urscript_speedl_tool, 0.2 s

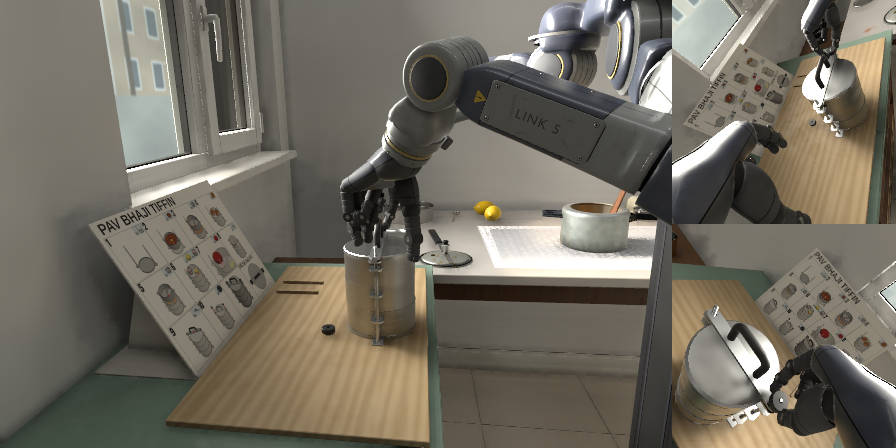R 80 238 908, -3 100 0, -97 -3 -25, 4, tips 3 33 125, 27 58 125, 7 44 73, -10 41 65, -22 40 58. L 58 182 595, 0 100 0, 58 0 -82, 84, tips 15 3 124, 23 -96 125, 7 -97 126, -10 -40 66, -21 -39 60. Base. Camera 429, -1 25 97, 100 5 0

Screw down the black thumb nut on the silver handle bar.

speedl(in_tool([0.000, 0.000, 0.000, 0.00, 0.00, 0.00]), a=5) # right
rq_move(254) # right
set_thumb([0.015, -0.002, -0.004]) # right
set_index([-0.014, 0.004, -0.004]) # right
set_middle([0.000, 0.000, 0.000]) # right
set_ring([0.000, 0.000, 0.000]) # right
set_little([0.000, 0.000, 0.000]) # right
speedl(in_tool([0.000, 0.000, 0.000, 0.00, 0.00, 0.00]), a=5) # left
rq_move(32) # left
set_thumb([0.000, 0.000, 0.000]) # left
set_index([0.000, 0.000, 0.000]) # left
set_middle([0.000, 0.000, 0.000]) # left
set_ring([0.000, 0.000, 0.000]) # left
set_little([0.000, 0.000, 0.000]) # left
set_base([0.000, 0.000, 0.00])
